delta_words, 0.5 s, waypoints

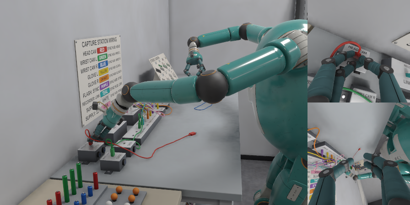R 205 271 1669, -7 67 -74, 92 -25 -30, 23, tips 0 -21 145, 12 19 147, -12 19 147. L -234 398 1120, -65 74 18, -1 -25 97, 0, tips 0 8 143, 12 -17 147, -12 6 142. Base. Camera 1275, -1 24 97, 100 3 0

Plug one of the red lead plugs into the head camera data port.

R right 0 close 1t500501499i500500500m500500500 L right 1 down 4 away 5 tipaway 0t500471481i500529486m500516489 B500500500
